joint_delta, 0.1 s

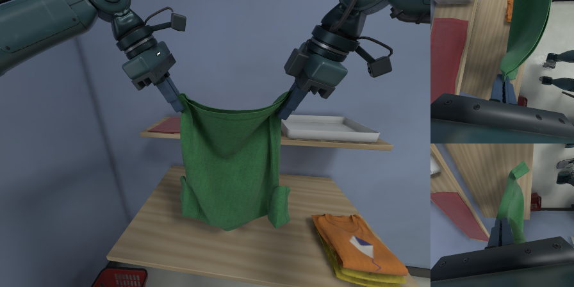R joints 137 30 -105 84 -55 78 -40, 496 -85 1291, 33 31 -89, -94 0 -35, 3. L joints 127 41 -90 83 119 -88 -45, 494 150 1301, 29 -38 -88, -95 1 -32, 3. Torso joints 414. Base. Head 8 24. Camera 121 13 1376, 90 13 -41, 14 -99 0

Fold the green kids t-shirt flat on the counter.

R500501500501500499500499 L500500500500500500499497 B500500500 E500500
